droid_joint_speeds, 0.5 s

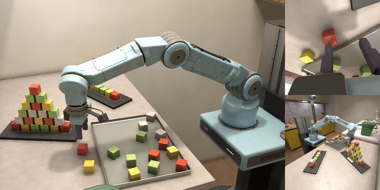R joints -9 56 -12 52 -15 86 5, 735 50 948, 0 0 -100, -51 -86 0, 47. Torso joints 490. Base. Camera 865 959 1543, -32 -83 -45, -93 36 0

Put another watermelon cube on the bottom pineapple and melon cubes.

[-0.05, 0.08, 0.02, -0.11, -0.04, 0.04, -0.05, 0.35, 0.000, 0.000, 0.000, 0.000]
